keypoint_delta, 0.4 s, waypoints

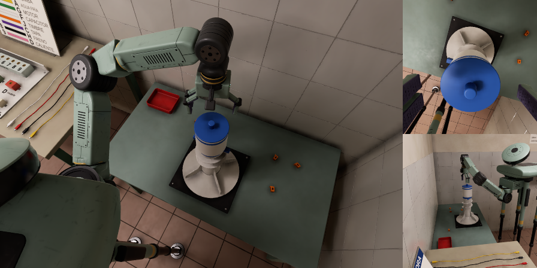R 16 554 378, 0 100 1, 99 0 -13, 120. Base. Camera 1029, -3 88 47, 100 3 0

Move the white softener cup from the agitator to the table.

R505500481500501497500501497
